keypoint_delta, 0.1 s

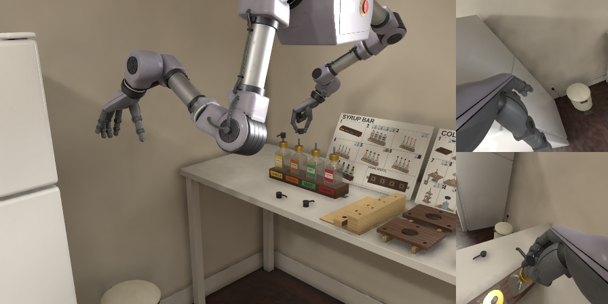R 288 463 1816, -5 98 -20, -95 1 30, 11, tips 14 33 124, 22 63 125, 5 56 125, -12 43 55, -28 40 51. L -292 307 1212, 0 100 0, 82 0 -57, 96, tips 15 12 123, 26 -105 124, 5 -106 125, -16 -106 122, -40 -102 103. Base. Camera 703, -1 29 96, 100 4 0

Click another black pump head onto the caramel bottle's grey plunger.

R500502513482500505504500503t505534484i498480492m500483490r500499501l500500500 L500500500500500500500500500t500500500 B500500500
